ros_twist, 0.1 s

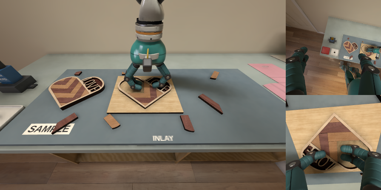R 434 -13 28, -1 0 -100, 1 100 0, 34, tips 0 -27 130, 12 25 131, -12 25 131. L 323 433 496, 41 7 -91, 17 -99 0, 126, tips 0 75 145, 12 -74 147, -12 -74 147. Base. Head 0 45. Camera 189 0 238, 71 0 -71, 0 -100 0

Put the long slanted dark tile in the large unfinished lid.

right_twist: {linear: {x: -0.009, y: -0.025, z: 0.040}, angular: {x: 0.04, y: -0.04, z: 0.04}}
right_gripper: {position: 0.035}
right_thumb: {thumb_x: 0.000, thumb_y: 0.000, thumb_z: 0.000}
right_index: {index_x: 0.000, index_y: 0.000, index_z: 0.000}
right_middle: {middle_x: 0.000, middle_y: 0.000, middle_z: 0.000}
left_twist: {linear: {x: 0.000, y: 0.000, z: 0.000}, angular: {x: 0.00, y: 0.00, z: 0.00}}
left_gripper: {position: 0.126}
left_thumb: {thumb_x: 0.000, thumb_y: 0.000, thumb_z: 0.000}
left_index: {index_x: 0.000, index_y: 0.000, index_z: 0.000}
left_middle: {middle_x: 0.000, middle_y: 0.000, middle_z: 0.000}
cmd_vel: {linear: {x: 0.000, y: 0.000}, angular: {z: 0.00}}
head: {pan: 0.00, tilt: 0.00}
